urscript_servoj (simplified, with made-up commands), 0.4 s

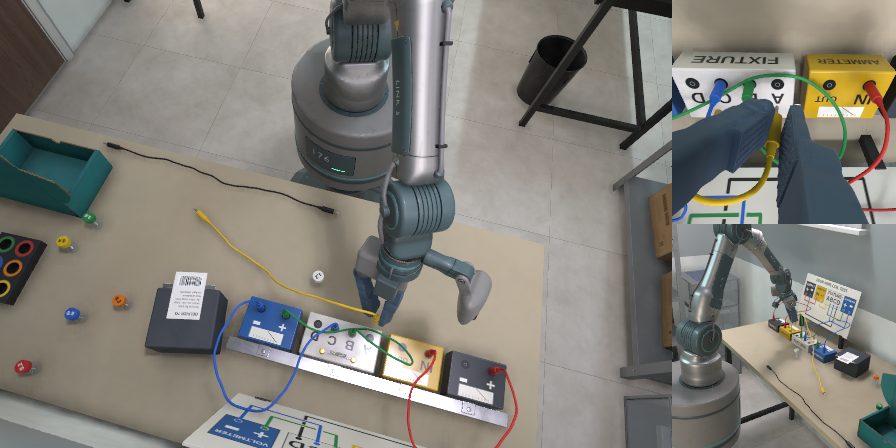R joints -32 22 112 -12 26 46, 530 286 140, 35 11 -93, 4 99 13, 10. Torso joints 114. Base. Camera 712 258 830, -39 -16 -91, -45 89 4
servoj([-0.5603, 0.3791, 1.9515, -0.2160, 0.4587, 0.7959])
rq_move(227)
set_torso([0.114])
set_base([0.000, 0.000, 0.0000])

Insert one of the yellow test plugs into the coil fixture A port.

servoj([-0.5955, 0.4664, 1.9571, -0.5479, 0.3599, 1.0513])
rq_move(236)
set_base([0.000, 0.000, 0.0001])
